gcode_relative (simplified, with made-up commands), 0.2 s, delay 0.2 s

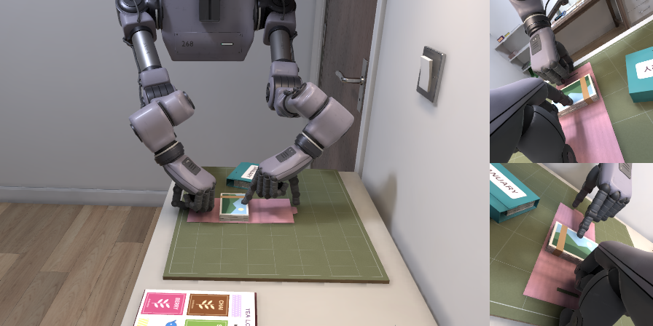R 637 -66 4, -2 -5 -100, 38 92 -6, 9, tips 15 18 108, 22 42 64, 5 44 74, -11 40 66, -27 37 59. L 649 99 31, 1 -7 -100, -12 99 -7, 71, tips 15 12 123, 26 -105 124, 5 -44 74, -11 -40 66, -27 -38 59. Base. Camera 1534 -102 512, -91 14 -40, 14 99 3

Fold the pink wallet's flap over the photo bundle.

T1 G91 G1 X0.3 Y2.8 Z0.8 A0.0 B0.0 C0.0 S9.0
T2 G91 G1 X0.0 Y0.0 Z0.0 A0.0 B0.0 C0.0 S70.6
